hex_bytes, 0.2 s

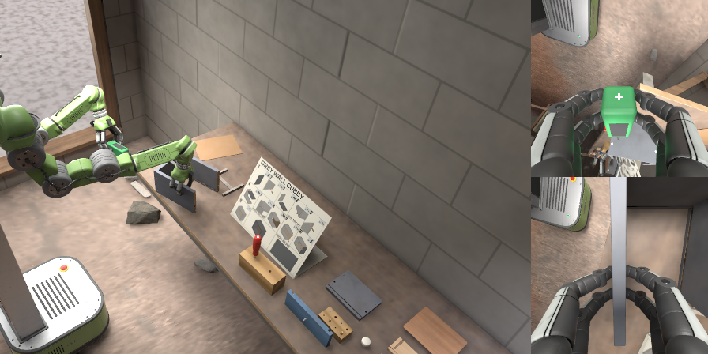R -242 1437 1460, -11 99 9, 53 -2 85, 8, tips 18 -12 145, 18 12 146, -18 11 146, -18 -13 146. L -593 1446 1719, 33 87 -37, 55 14 82, 35, tips 19 24 146, 18 -27 145, -18 -26 145, -18 25 146. Base. Camera 2340, 6 67 74, 100 -8 0

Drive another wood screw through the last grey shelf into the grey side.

804803800800800800FFF8008008008008008008008008008008008009F29216BD7FE7FF7F2D74800800800800800800800800800800800800800800800
